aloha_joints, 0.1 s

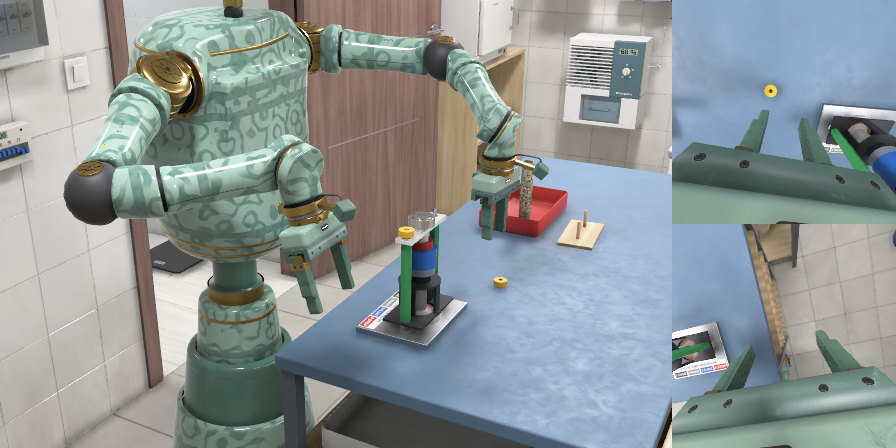R joints 53 66 -53 116 95 -101 76, 454 -334 183, 30 1 -96, 0 -100 -1, 85. L joints 92 23 -106 74 119 -87 68, 541 145 136, 0 0 -100, -14 -99 0, 42. Torso joints 421. Base. Camera 1056 -1315 753, -48 80 -37, 86 51 -2
[1.607, 0.404, -1.856, 1.285, 2.073, -1.523, 1.182, 0.38, 0.925, 1.146, -0.917, 2.032, 1.661, -1.763, 1.329, 0.78, 0.421, 0.000, 0.000, 0.000]

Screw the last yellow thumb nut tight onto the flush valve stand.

[1.598, 0.391, -1.951, 1.232, 2.074, -1.409, 1.535, 0.38, 0.925, 1.146, -0.916, 2.032, 1.662, -1.763, 1.329, 0.78, 0.421, 0.000, 0.000, 0.000]
